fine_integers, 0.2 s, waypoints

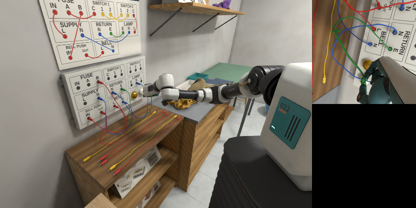R 414 -576 999, -16 -79 -60, 98 -9 -15, 2, tips 18 34 106, 19 57 108, 7 44 67, -10 42 59, -21 40 54. Base. Camera 423 307 1404, -4 -88 -47, -100 4 0
41385,-57572,99904,17320,17052,-10154,180,1779,3386,10632,1871,5698,10805,659,4434,6654,-1015,4159,5909,-2149,4034,5377,0,0,0

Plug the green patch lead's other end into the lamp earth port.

45262,-57926,103904,14827,19088,-9536,0,1855,3839,10427,1952,5255,10562,659,4437,6472,-1015,4205,5778,-2120,4130,5233,11,-10,4
